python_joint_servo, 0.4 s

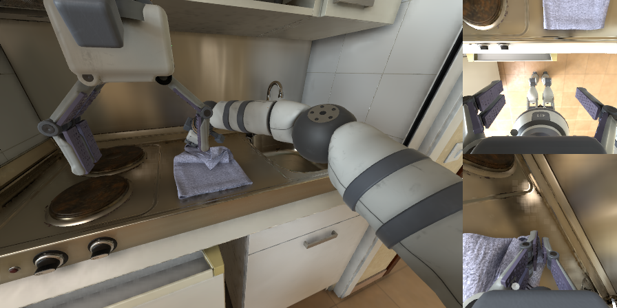R joints 125 9 62 48 -90 -36 -14, 736 -81 957, 79 16 -59, 58 -52 63, 7. L joints 157 9 81 75 -43 -102 67, 344 4 1098, 0 0 -100, 0 -100 0, 120. Torso joints 403. Camera 134 -30 1196, 84 -29 -45, -33 -94 0
right.servo_j([2.187, 0.159, 1.075, 0.831, -1.564, -0.626, -0.243])
right.gripper.move(0.007)
left.servo_j([2.745, 0.149, 1.409, 1.303, -0.742, -1.775, 1.173])
left.gripper.move(0.120)
torso.move(0.403)

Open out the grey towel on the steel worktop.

right.servo_j([2.257, 0.182, 1.081, 0.877, -1.528, -0.683, -0.214])
right.gripper.move(0.033)
left.servo_j([2.734, 0.131, 1.410, 1.293, -0.762, -1.756, 1.140])
left.gripper.move(0.080)
